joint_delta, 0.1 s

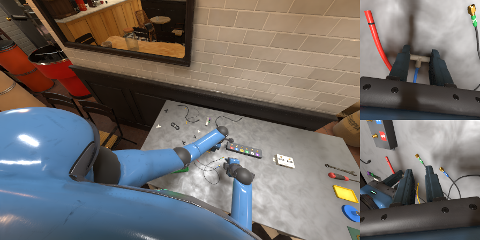R joints -7 -19 121 4 -69 -97, 432 -157 87, 53 13 -84, -82 -20 -54, 22. L joints -31 32 51 0 -83 127, 536 -61 13, 0 0 -100, -100 -10 0, 35. Torso joints 817. Base. Camera 98 28 855, 55 23 -80, 38 -92 0

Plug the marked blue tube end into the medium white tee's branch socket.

R498502499496498504500 L500500500500501500515 B500500500
